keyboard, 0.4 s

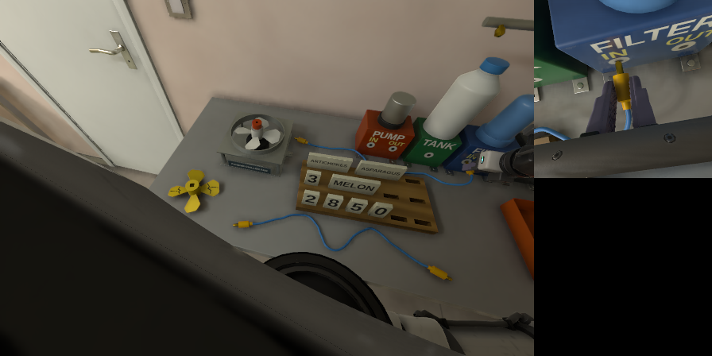R 619 498 391, 13 84 53, 97 0 -25, 16. Base. Camera 558, 0 81 58, 100 0 0

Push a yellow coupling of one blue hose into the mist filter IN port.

> d5 w17 i1 x16
